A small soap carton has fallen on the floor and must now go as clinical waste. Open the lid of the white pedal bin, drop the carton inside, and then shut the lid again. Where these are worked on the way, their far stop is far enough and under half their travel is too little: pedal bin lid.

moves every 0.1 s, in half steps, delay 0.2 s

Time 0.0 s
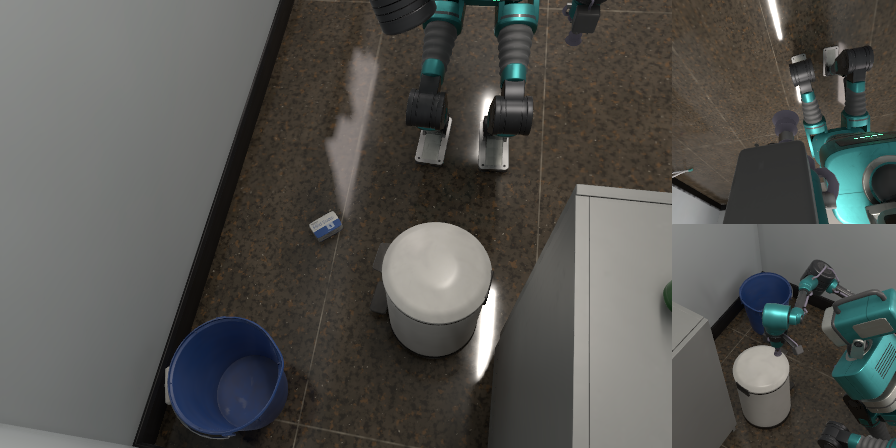C562 R575676411500600500402500520040e507653421

hold
R500506500e502510496
R500520498e502536486
R500536496e504556479
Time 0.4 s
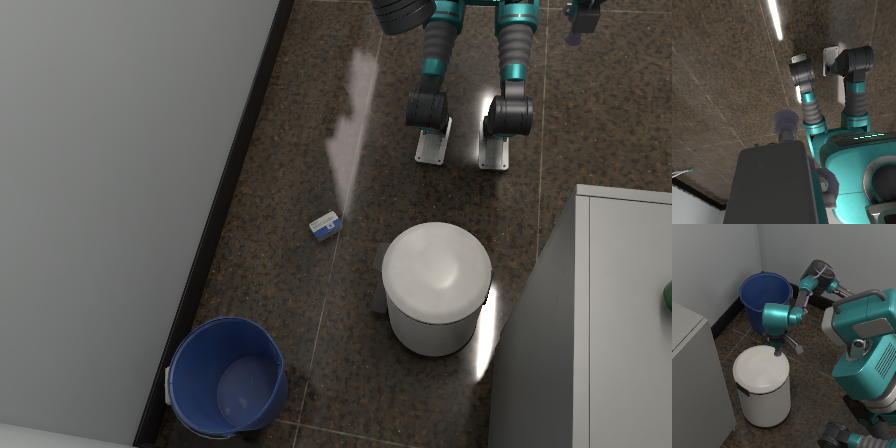C562 R575676411500600500402500520040e507654421

R500546496502500500500e504564477
R500544500e502556482
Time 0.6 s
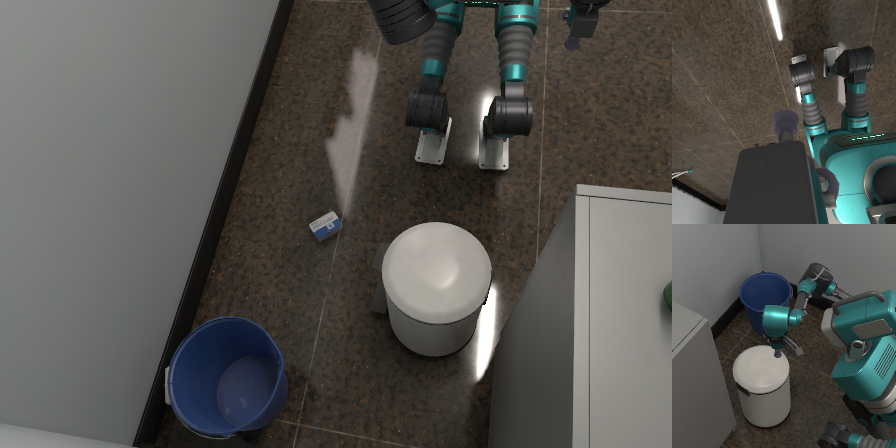C562 R575680410500600500402500520040e508660419

R500536502e503544488
R500536502498500500500e503544488
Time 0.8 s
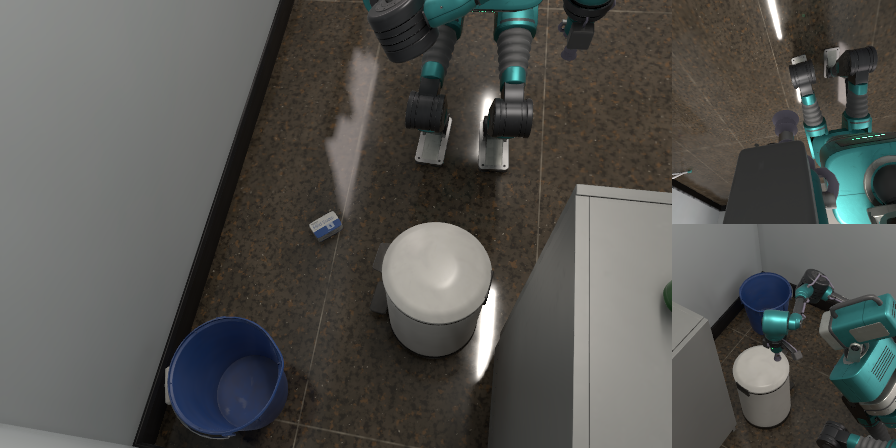C562 R575685410500600501402500520040e508667416

R500538500e503544488
R500536502e503542488
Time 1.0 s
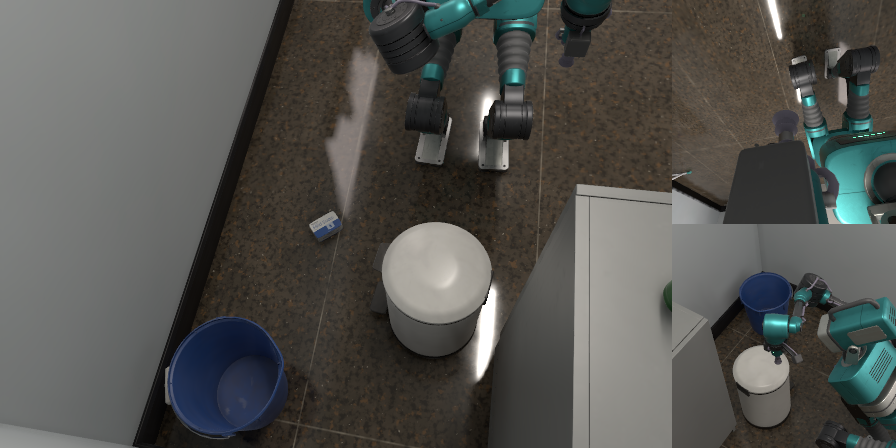C562 R575690410500600500402500520040e508672415

R500528504e503534492
R500516502e504522496
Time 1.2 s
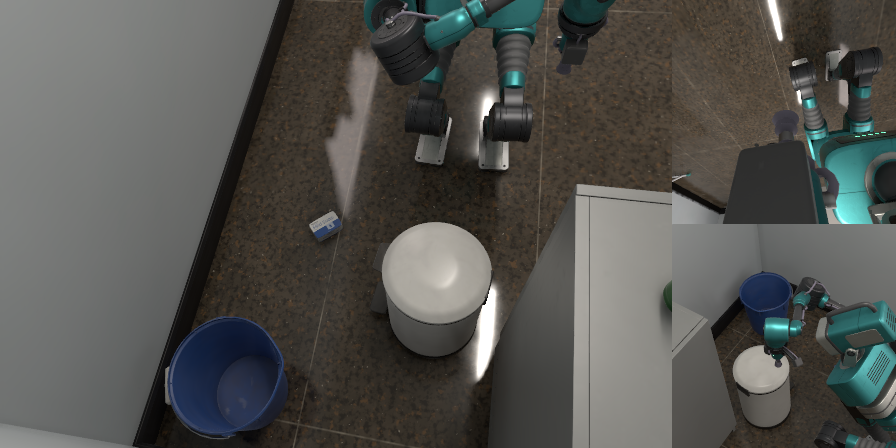C562 R575694411500600500402500520040e508677414

hold
R500500500
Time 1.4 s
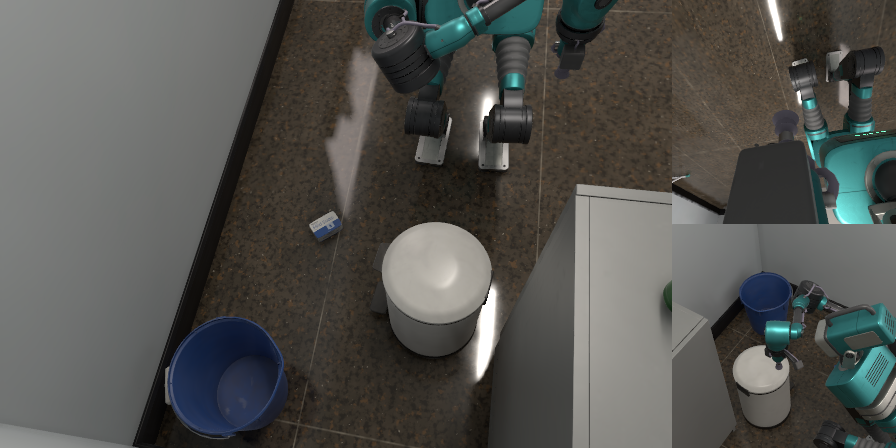C562 R575696411500600500402500520040e509679413

hold
R500502500
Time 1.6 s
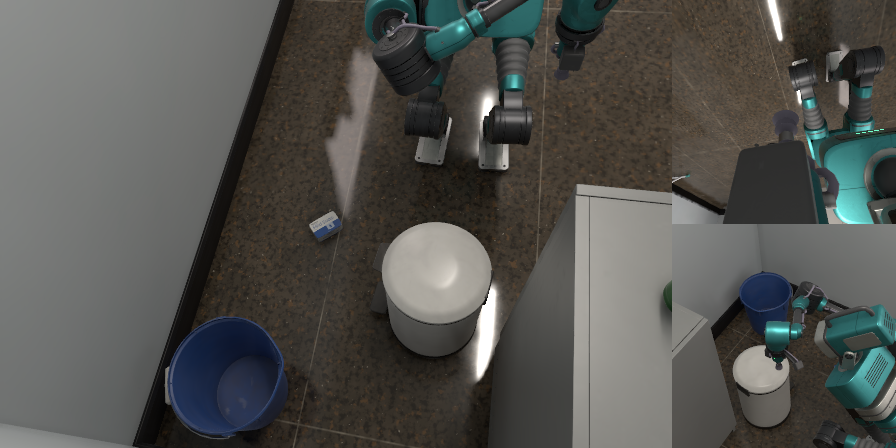C562 R575696411500600500402500520040e509679413

R500502498
R500514478504502498500e490500499
R496530450509502493500e481506496
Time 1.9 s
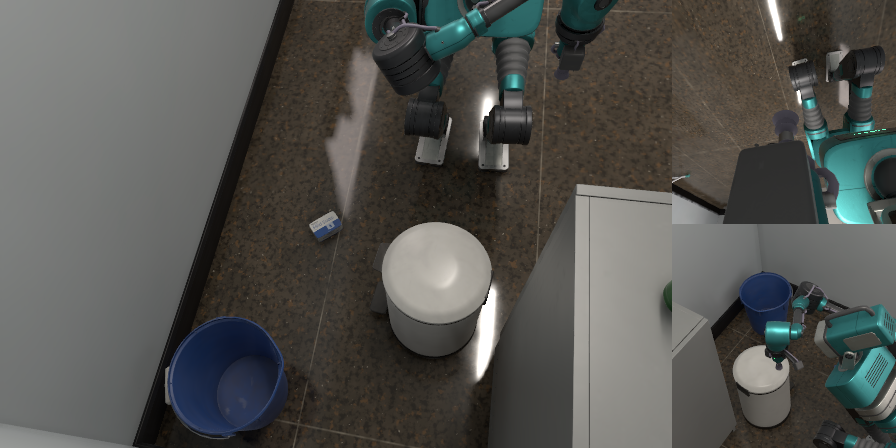C562 R575696411500600500402500520040e509680413

R492546428513502491500
R485556415515504488500
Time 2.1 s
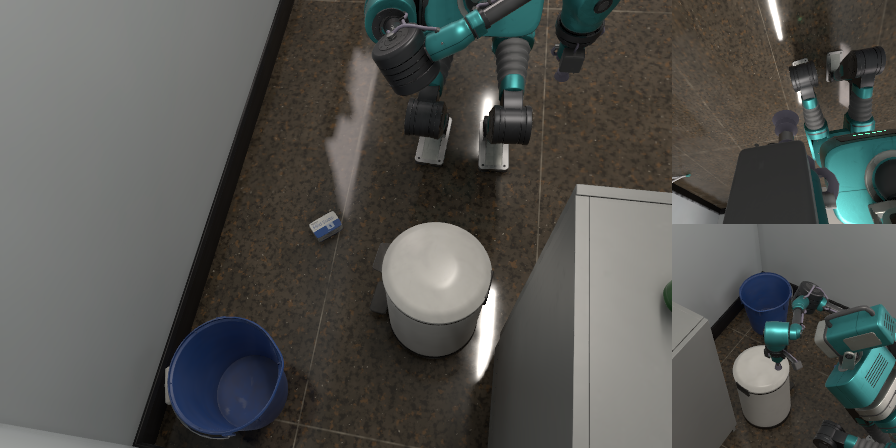C562 R575698407501600502402501521040e507680413

R474562414514504484500
R463564422512504483500e462552486
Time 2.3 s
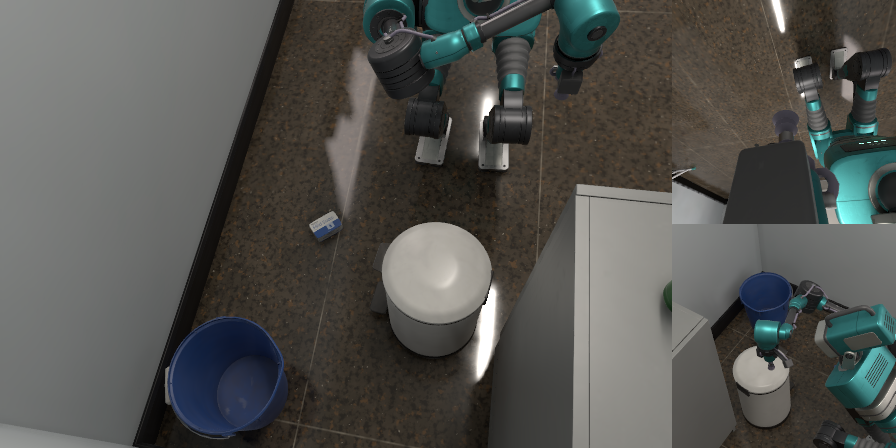C562 R574703399505600508403503522040e505686411

R452564427510504481500e447538494
R444564434508504479500
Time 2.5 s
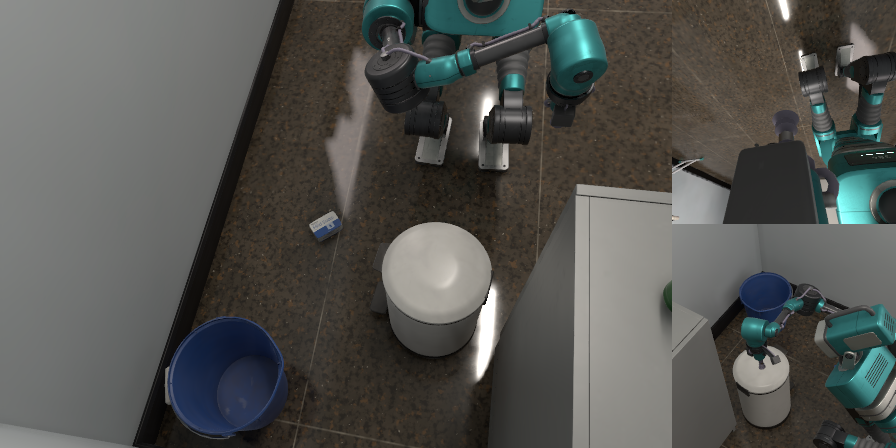C562 R571710390512598514403508524040e501692409

R439564438508504479500
R434564445508506479500
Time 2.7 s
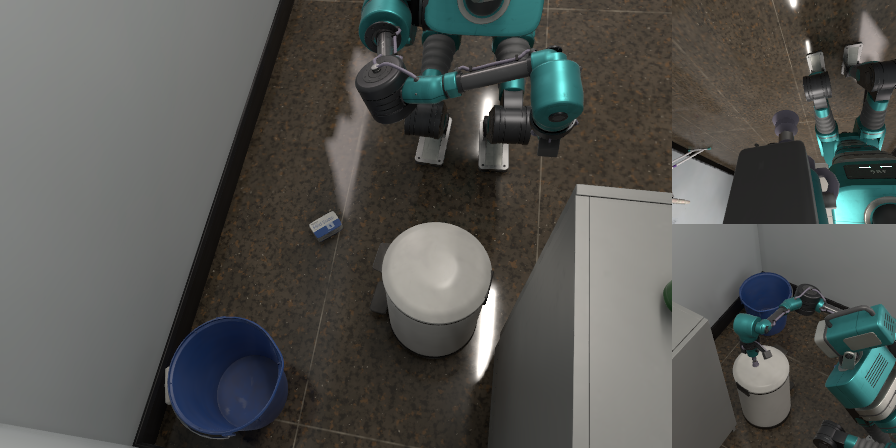C562 R565717382519597517404514526040e495697409

R428566452506506477500
R425566458504506477500e437552517
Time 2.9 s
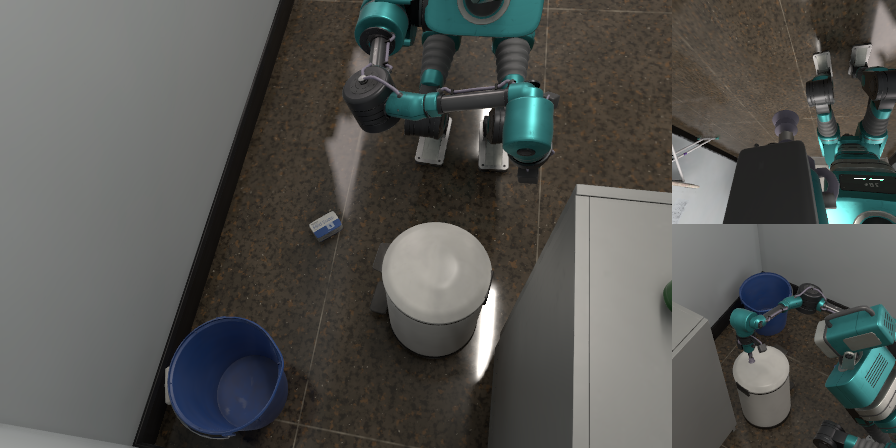C562 R558725375527594520406521528040e489703409

R424566464504506477500
R422566468504508477500
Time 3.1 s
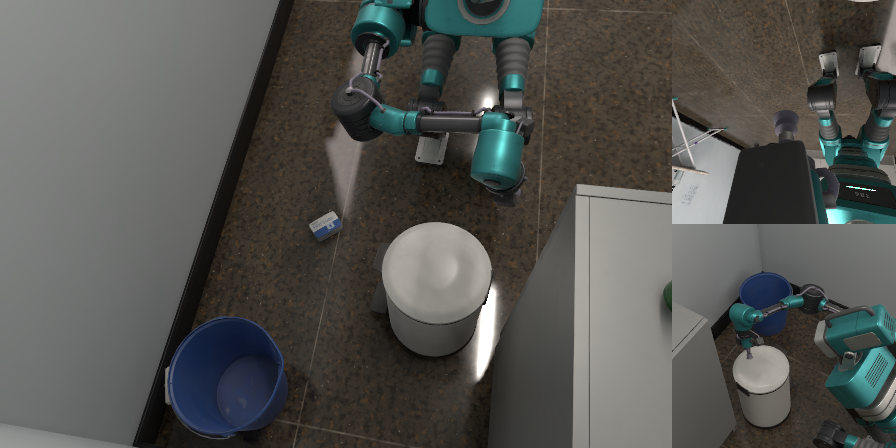C562 R550732370536591521409529531040e482709411

R418568473502508478500
R419568479500508478500
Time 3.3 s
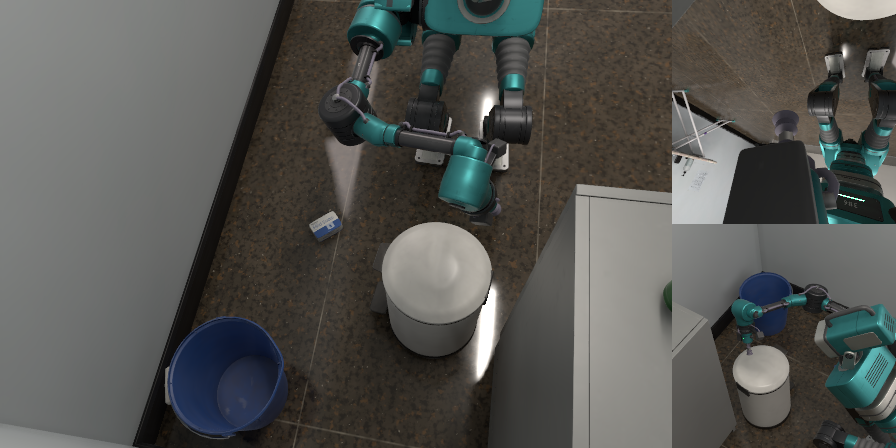C562 R542739366545587522413536534040e476715413

R418568485500508478500
R417568491500510478500
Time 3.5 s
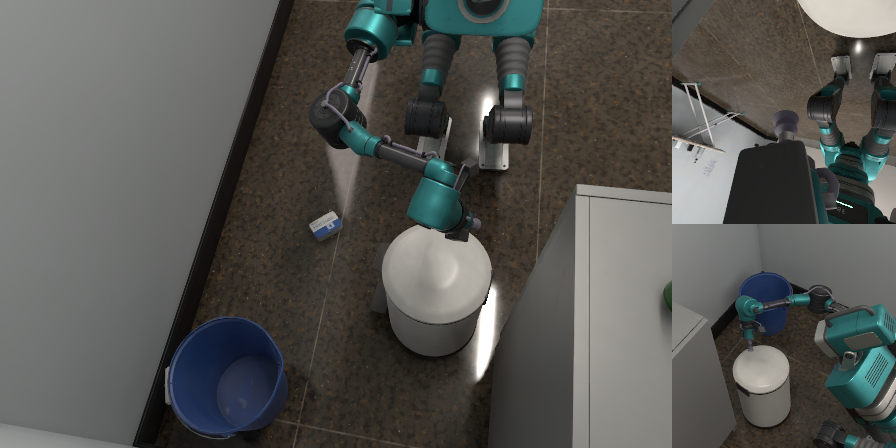C562 R533747363553583521418543536040e470721417

R417570497498510478500
R418572501496510480500
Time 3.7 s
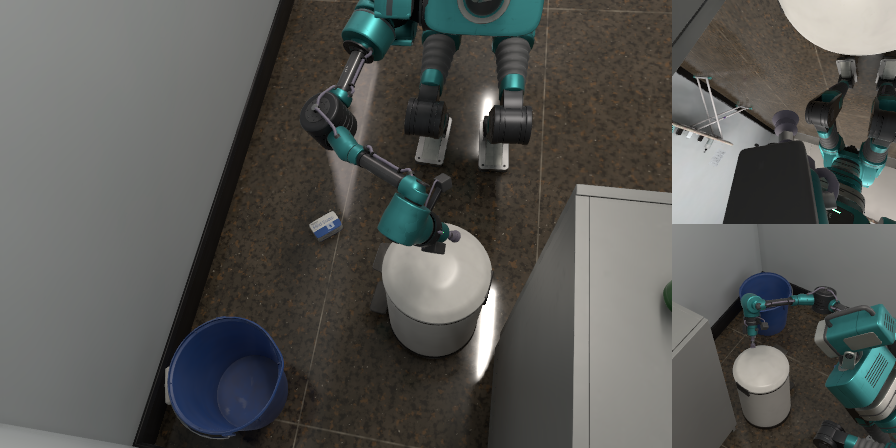C562 R524754362560578519423550539040e465727421

R420570505496512480500
R421572511496512480500
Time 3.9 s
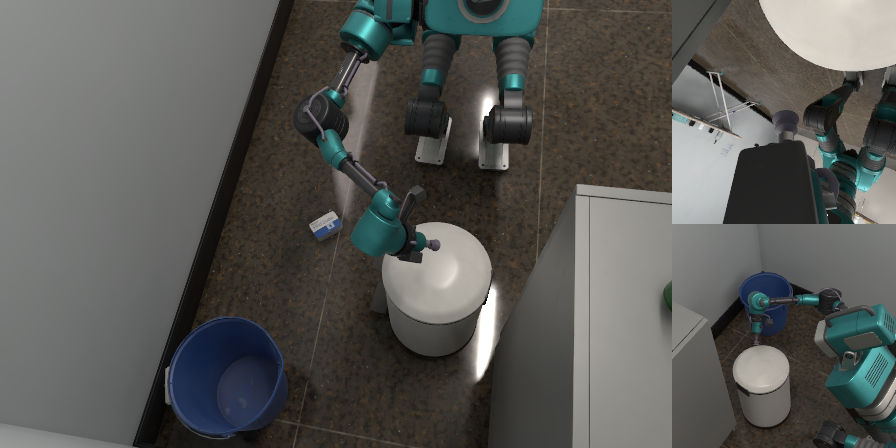C562 R514762361567572515429557541040e461732425

R421574517494512481500
R424574523494512483500
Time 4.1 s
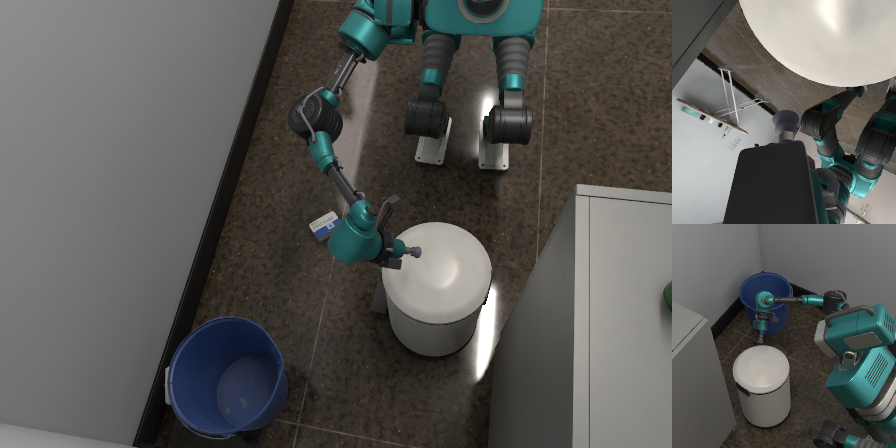C562 R505770362573567511436563544040e458736430

R429576528494514485500
R435578533494514485500
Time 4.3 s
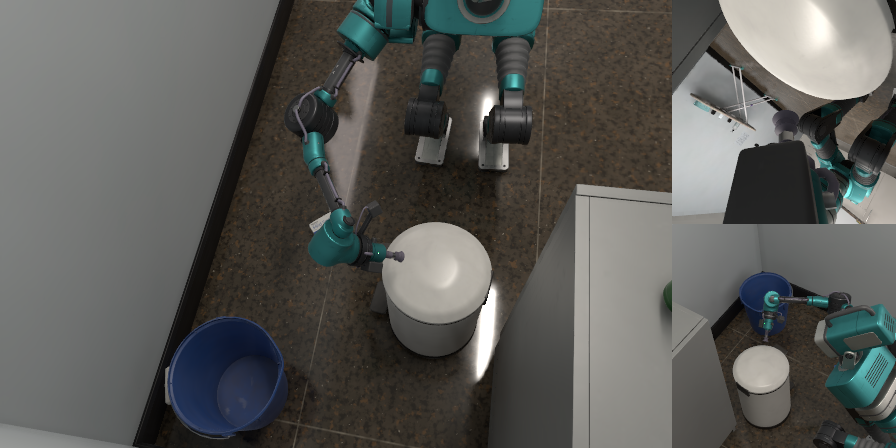C562 R497778364579562506443569545040e456740435

R440582541492514485500
R449582544492514487500
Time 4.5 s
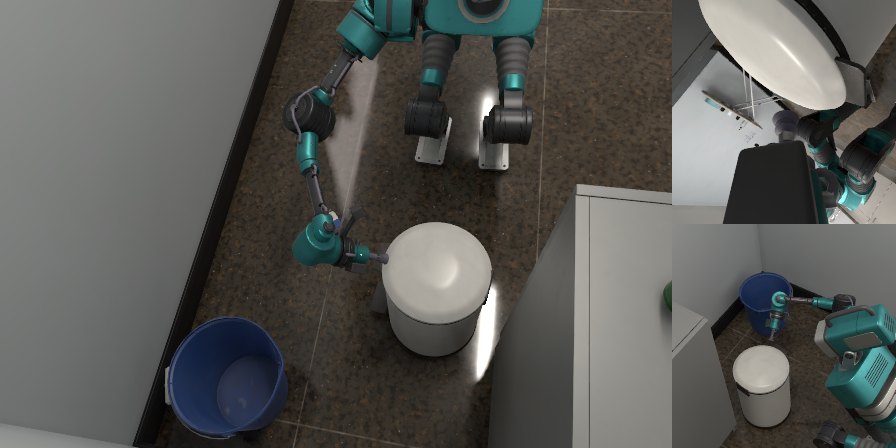C562 R489787368582557500450573546040e454744439

R460572541495514489500e495524531
R472558535495510492500
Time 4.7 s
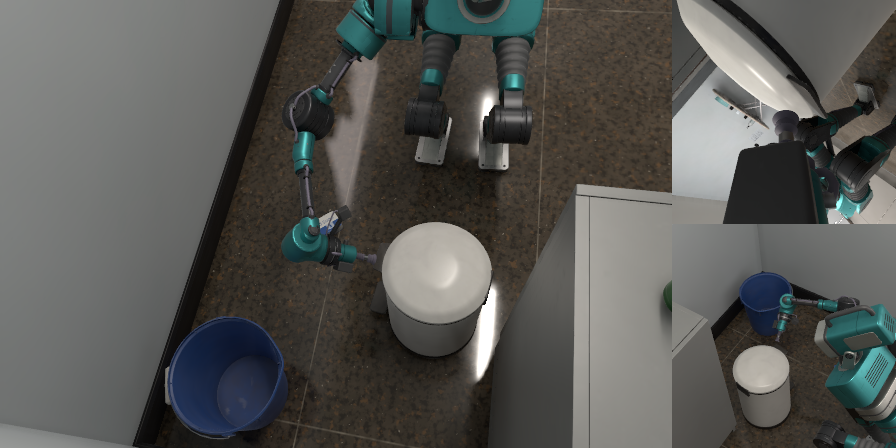C562 R483796372585552494457577547040e454748443

R484534522496506496500
R495514509
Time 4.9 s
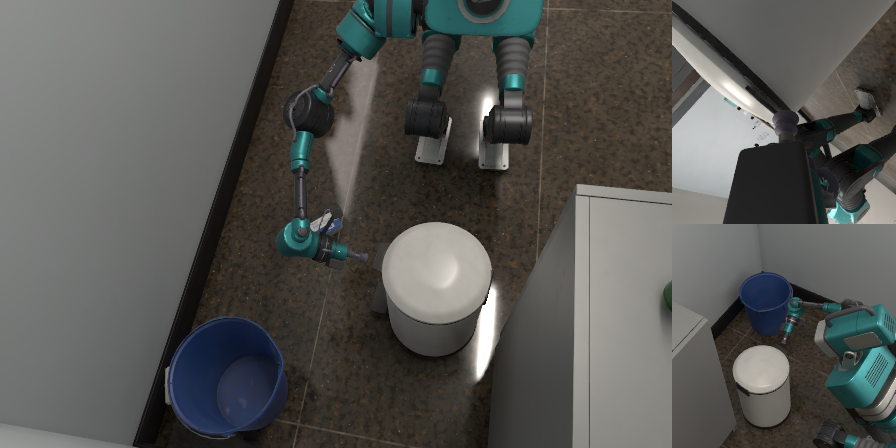C562 R479804377587548489462580547040e453750446

hold
hold
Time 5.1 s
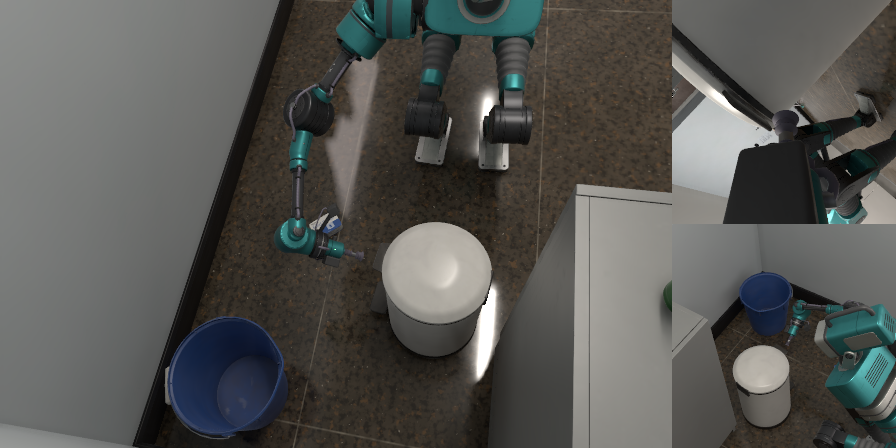C562 R477807378587547487464581547040e453751447

R533500488497502494500
R562500477492504487500
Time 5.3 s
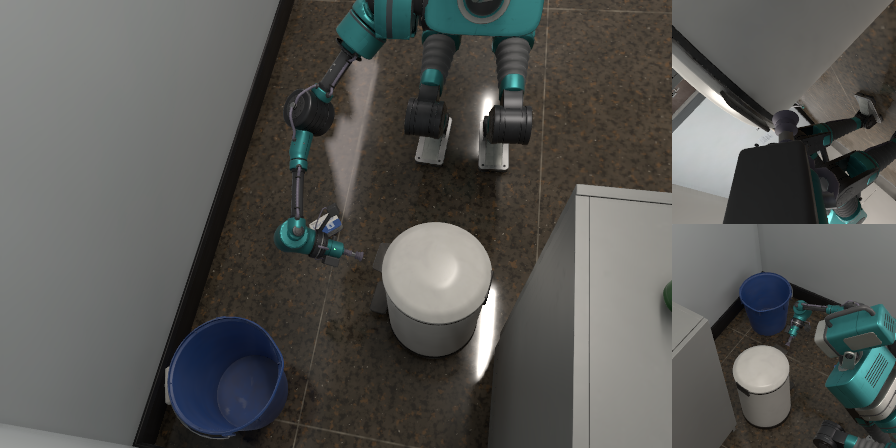C562 R477807378587547487464581547040e453751447

R558498479492504487500
R539492486493504493500
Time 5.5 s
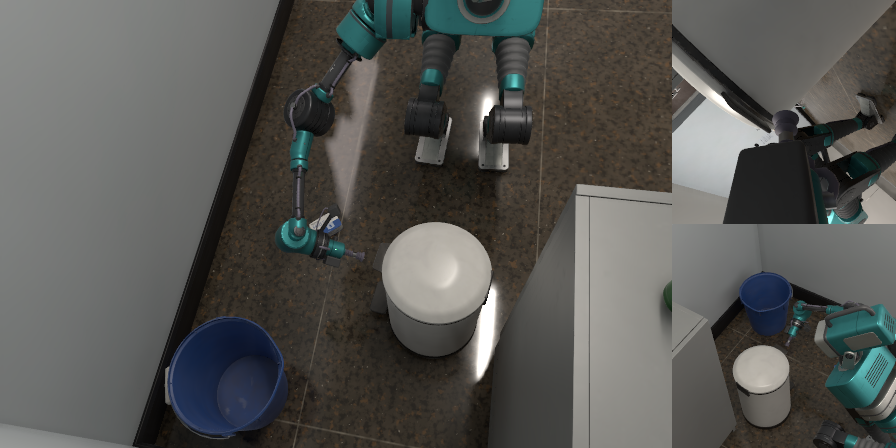C562 R482807377589544485467583546040e456753446

R521480494494502497500
R508466497494500499500
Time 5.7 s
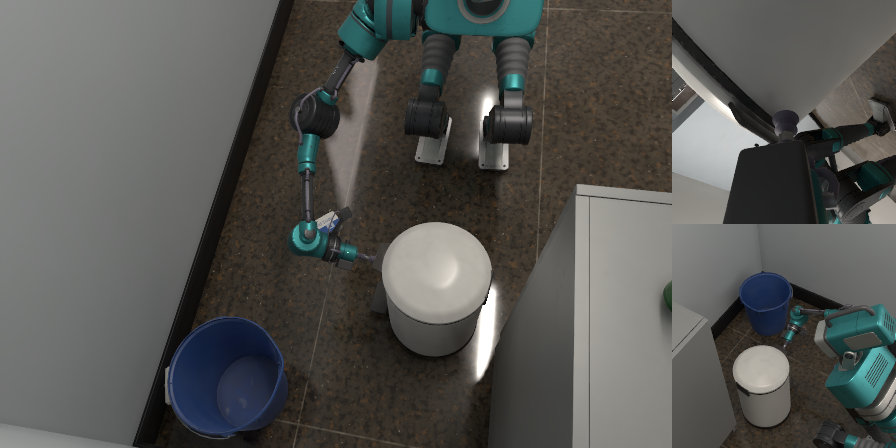C562 R488806375590539483471585544040e457755447

R502450498494498499500
R504434498494496499500e471476513
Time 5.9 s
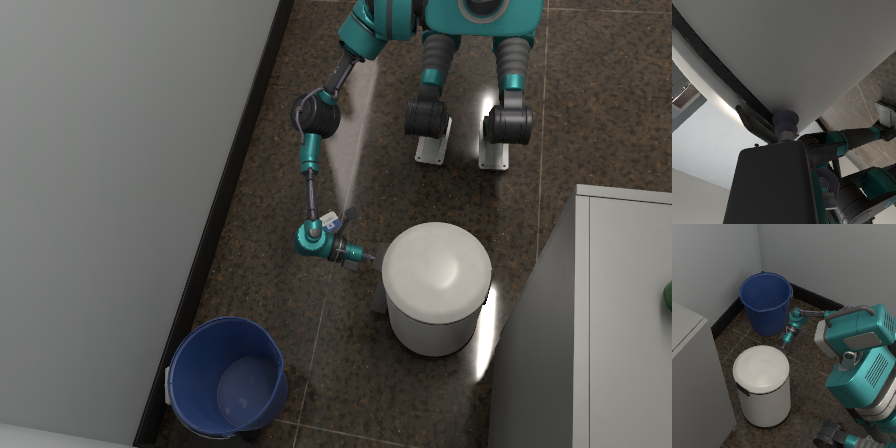C562 R490804374590538481472586542040e455754448

R511416495494492501500e469468510
R519406492494492501500e472468505
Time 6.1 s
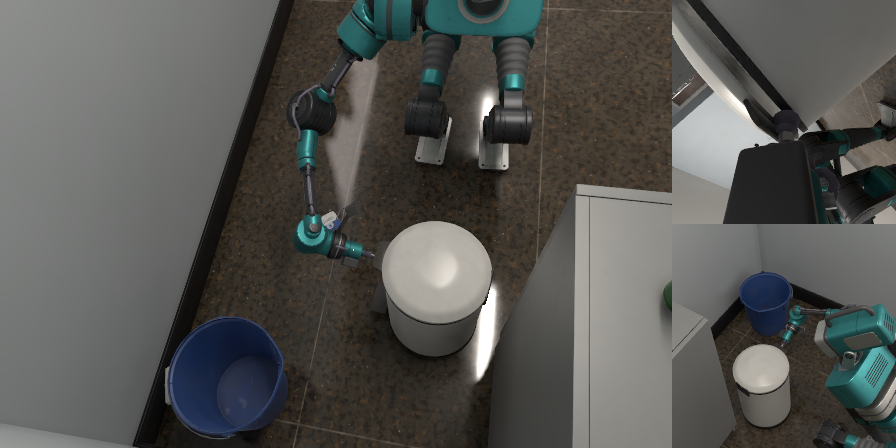C562 R490798374591538481472587540040e452752450

R531402489494492501500e480470498
R539402488494492501500e485470492
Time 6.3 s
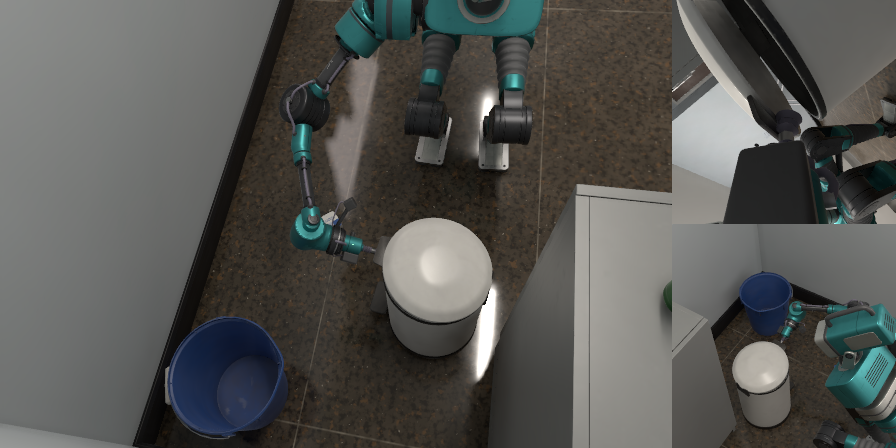C562 R491788373591538483470588537040e449748451

R547408485494494503500
R556412480492494503500
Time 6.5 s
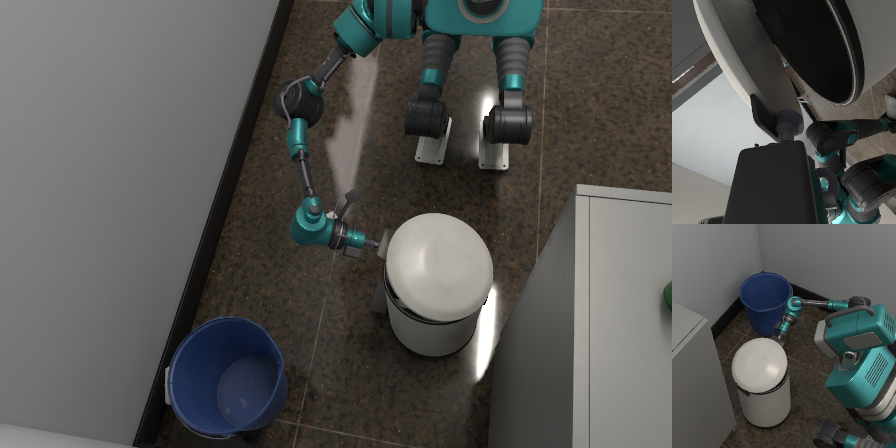C562 R495777372591538485469589534040e447745450

R564418477492494503500
R570424476494494503500
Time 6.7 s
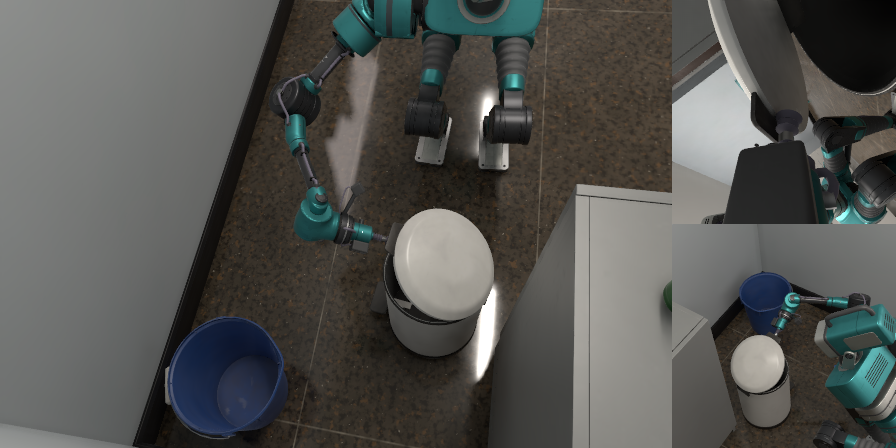C562 R501767370591539486467589531040e447742447

R576432475494494505500
R581440473494496505500e527478451
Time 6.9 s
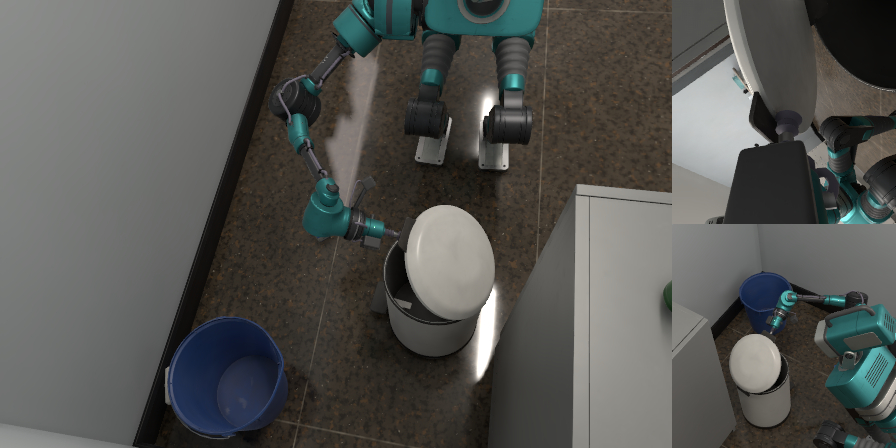C562 R508758368591540487465589528040e449740443

R585446470494498505500e532476448
R587452470494498505500
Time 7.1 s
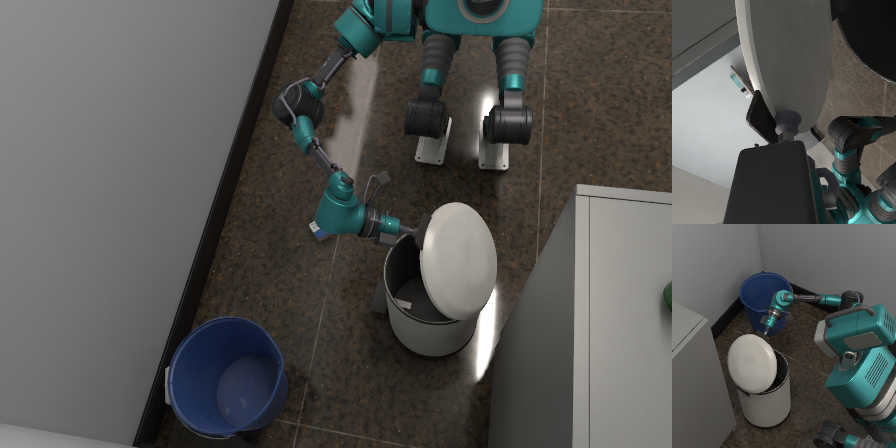C562 R516751365590541488463589525040e452738437

R589462470494498505500
R589472470494500505500
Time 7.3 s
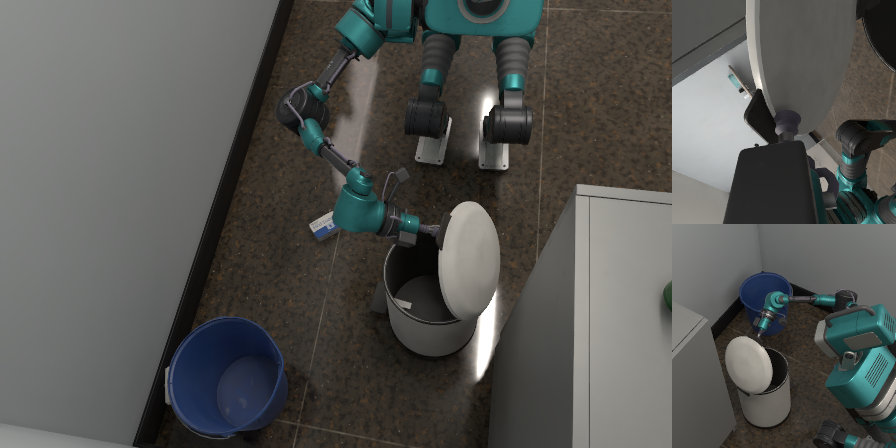C562 R526745362590543488461589523040e456736431

R583482473495502507500
R574488476495502507500
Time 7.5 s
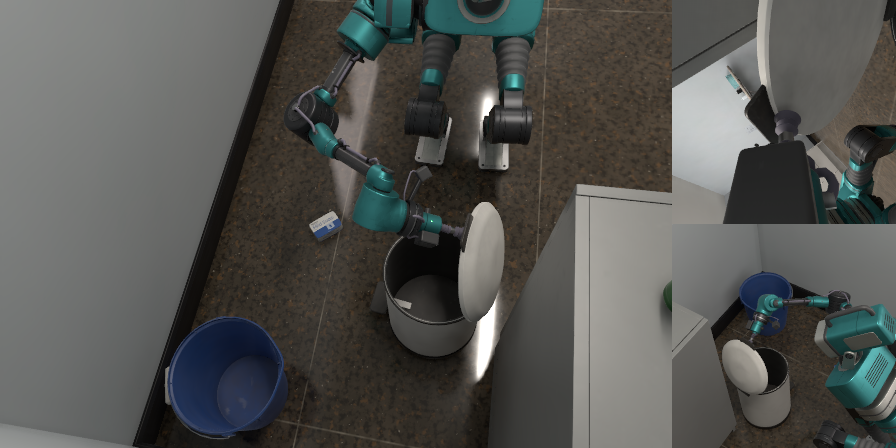C562 R536741358589544488459589521040e462734426

R558494479497502508500e537482472
R541498485497502508500e526482479
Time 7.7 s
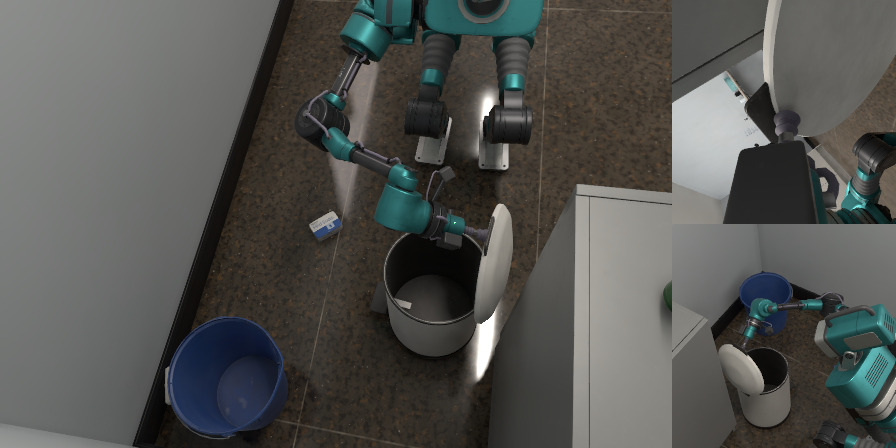C562 R545740356588546487457588519040e468733421

R521500494
hold
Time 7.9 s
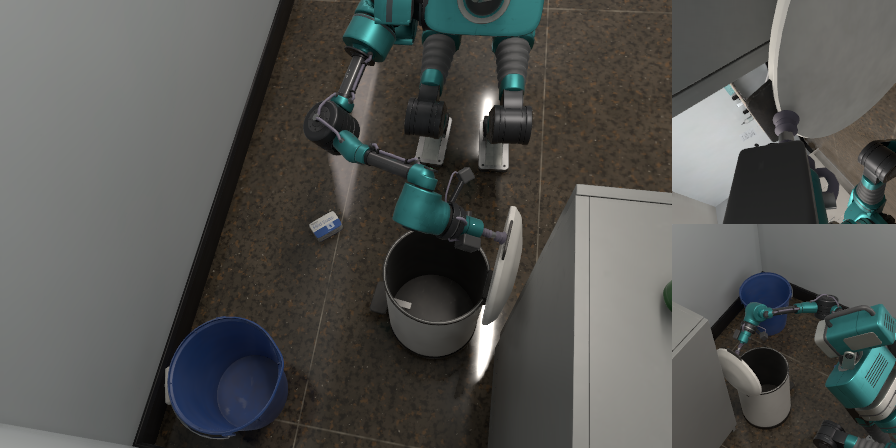C562 R551739354586549486454587519040e471731419

hold
hold
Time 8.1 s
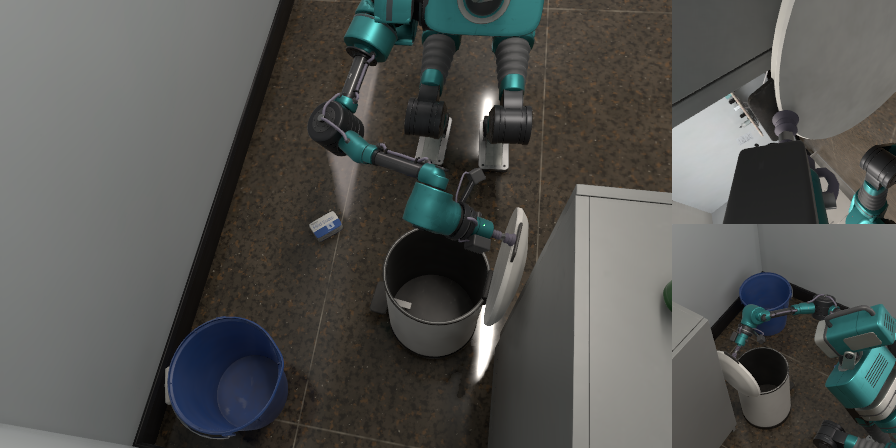C562 R553739353586550485453586518040e472730418

hold
R473514511501502506500
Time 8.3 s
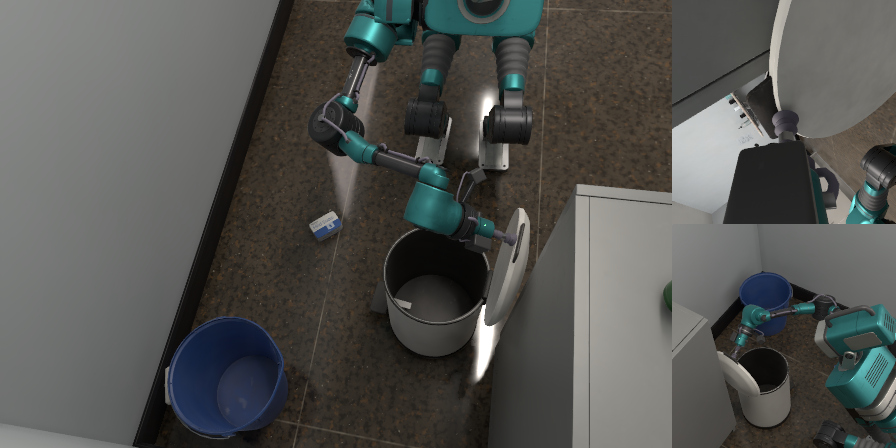C562 R553739353586550485453586518040e472730418

R448530524501502512500
R435546531502502514500
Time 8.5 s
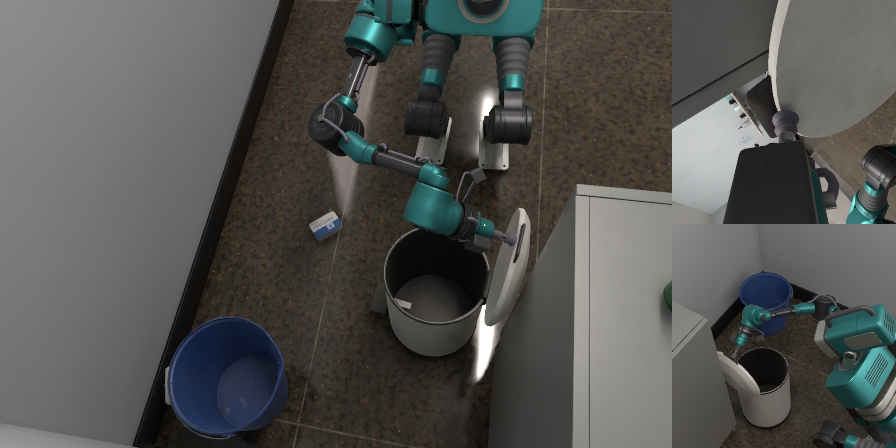C562 R552739354585550485453586518040e470731419

R430558536502502514500
R428564540504500514500
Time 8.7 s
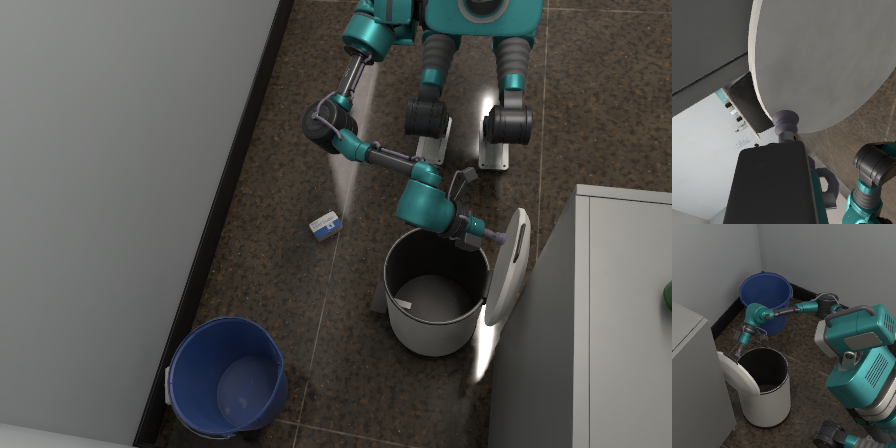C562 R545744357582554484449584519040e464732423

R432566540504500514500e451510548
R434568540504502514500e455506547
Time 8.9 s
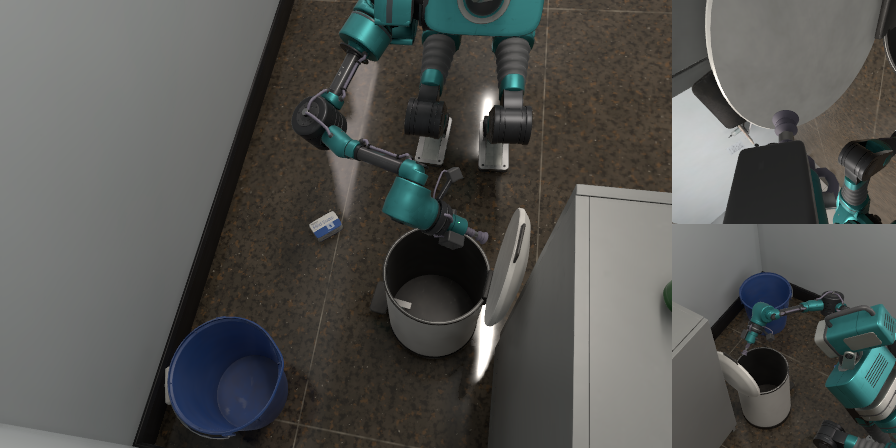C562 R537750361579559484444581520040e458734429

R434568542504502514500
R436570543504502514500
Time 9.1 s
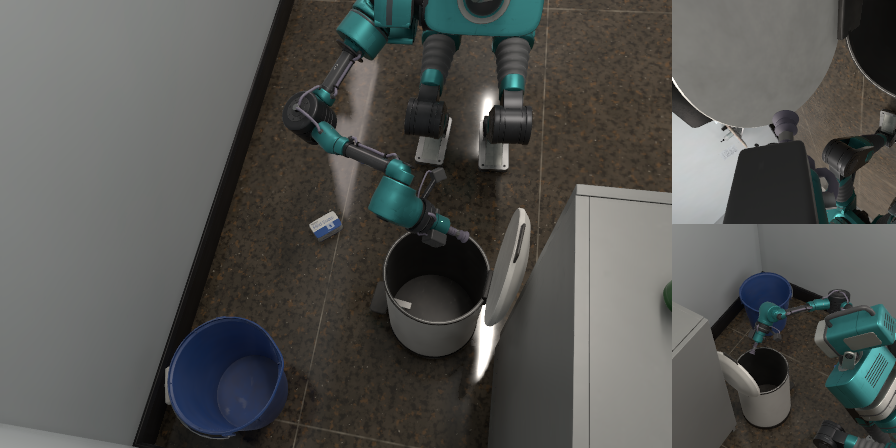C562 R530758365576563484440577522040e453735434

R438570543504502514500
R438570543504502514500
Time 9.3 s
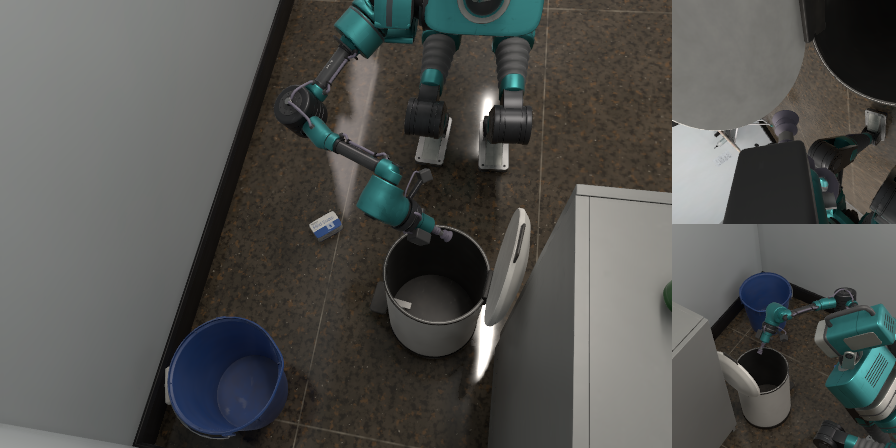C562 R522765370573567484437574523040e449737440

R439570545506502513500
R439570547506502515500
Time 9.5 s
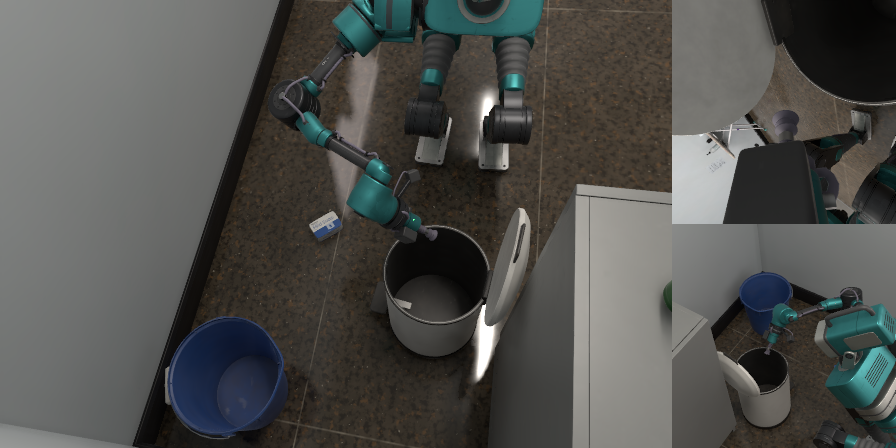C562 R516773375569571485433570524040e446738446

R441570547504502516500
R441570547504502514500e479496543
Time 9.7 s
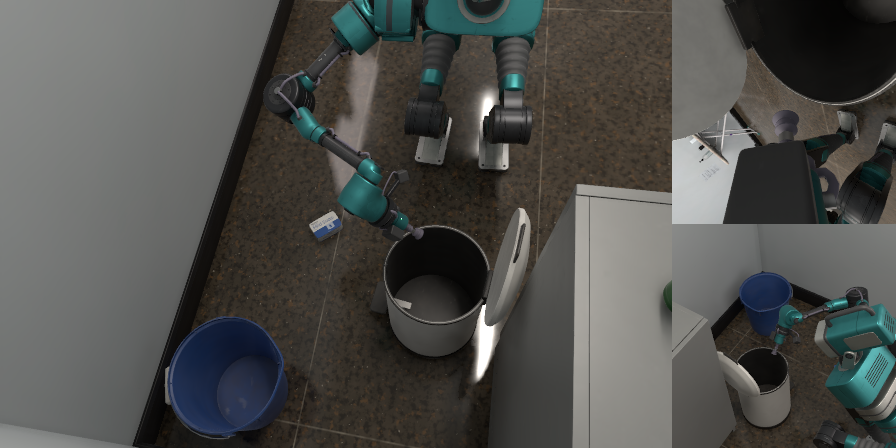C562 R509781380565575486430566527040e443738451

R441570549506502513500
R441570549506502515500
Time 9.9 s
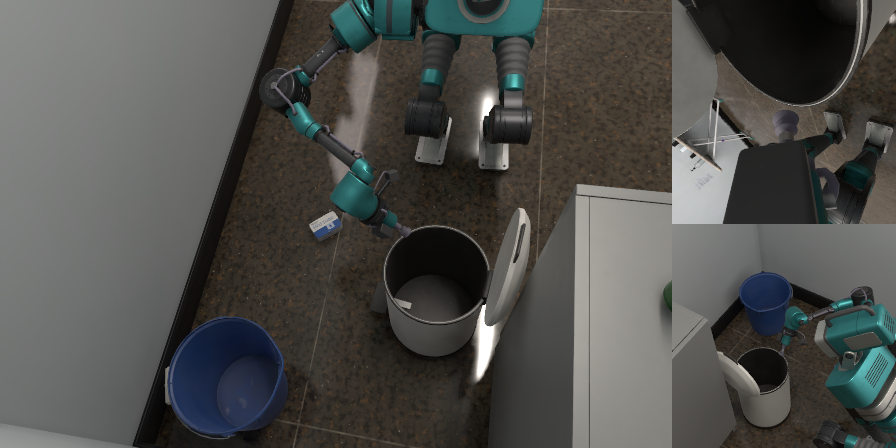C562 R502789385561578486427562528040e440738456

R441570549504502516500
R441570549504502516500
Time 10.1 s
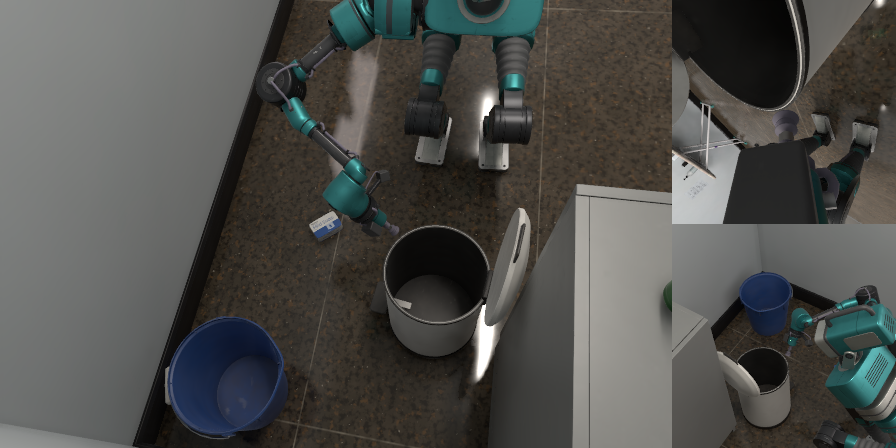C562 R495797390556582487424557530040e439738460

R443570551506502515500
R445570550506504515500
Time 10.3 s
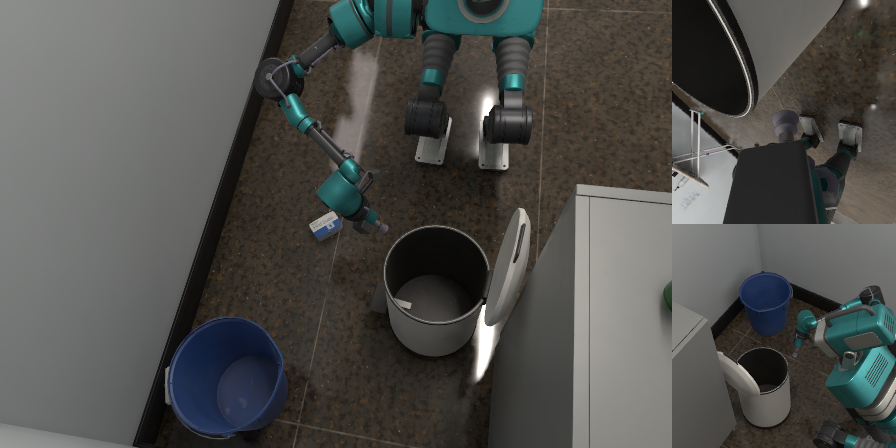C562 R489804396551585488421552531040e438739464

R443570551504504516500
R443568551504502516500
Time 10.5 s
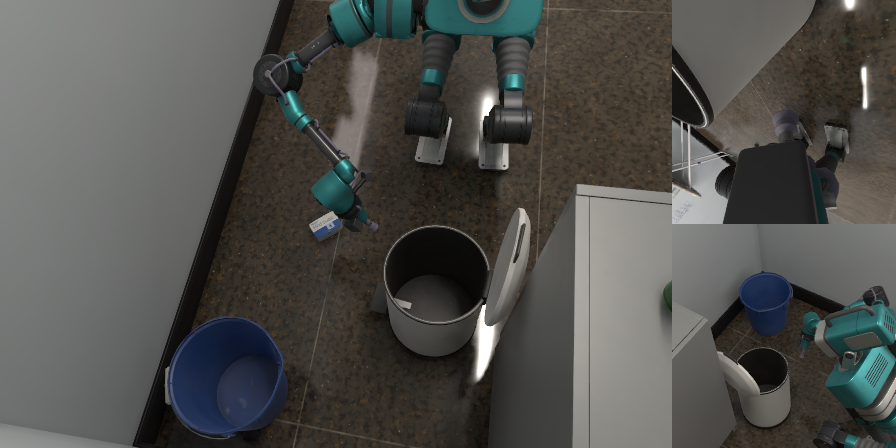C562 R483812401546588489418547533040e437739468

R443570553506502515500
R443570553506502517500e500506516
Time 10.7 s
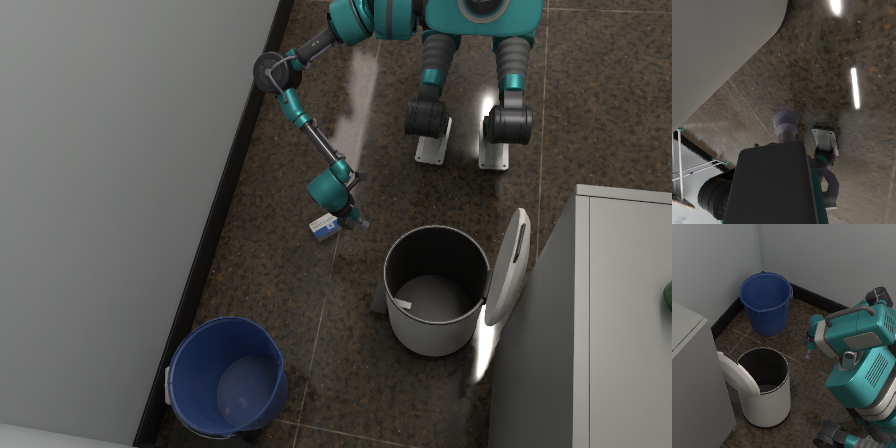C562 R476820407541591490416542534040e437740471

R443568553504502518500e502508514
R445568552504502516500e504510514
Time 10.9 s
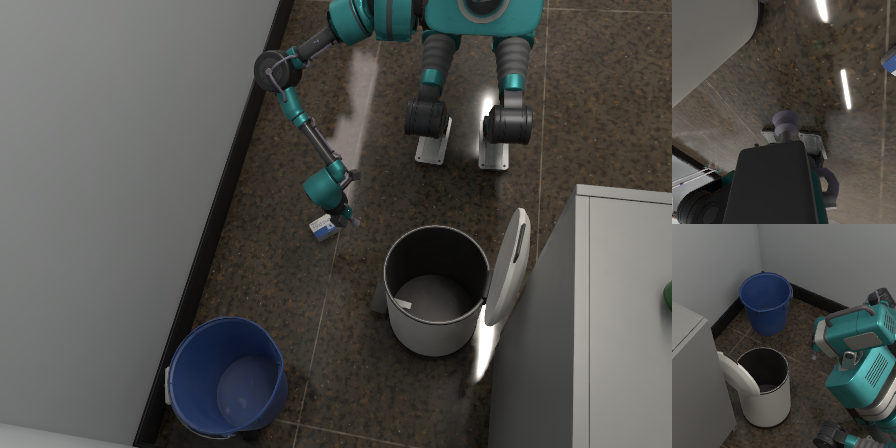C562 R470828413535593492414536536040e437741472

R446570554504502516500
R446568554504502518500
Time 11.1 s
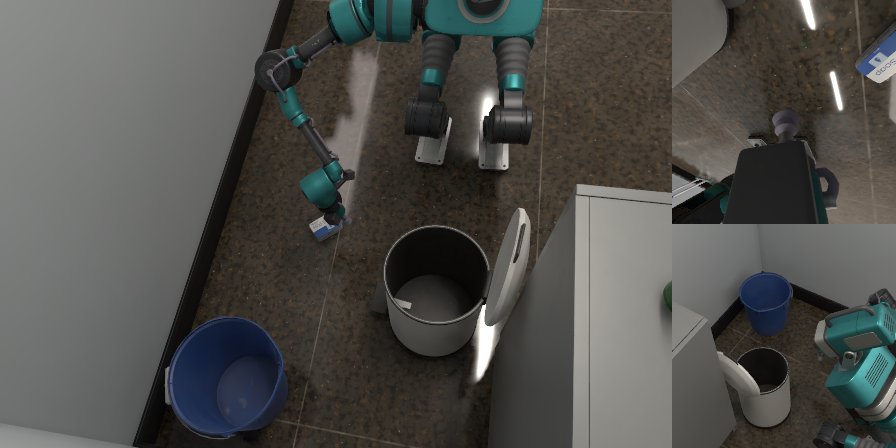C562 R464835419529595493412530537040e437742474

R446568556506504517500
R448570554504504518500
